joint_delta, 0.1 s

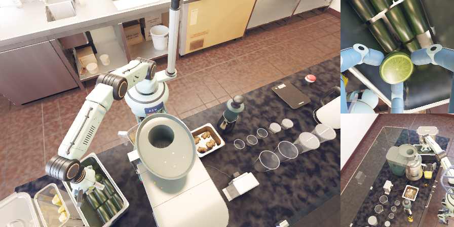R joints 43 50 47 5 78 89, 486 -447 158, 0 0 -100, -68 -74 0, 39, tips 0 -28 132, 25 14 133, -23 13 132. Torso joints 290. Camera 790 -197 967, -52 23 -83, 42 91 -1

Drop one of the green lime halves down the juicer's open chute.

R503503460499539501485t500501499i496498499m503499499
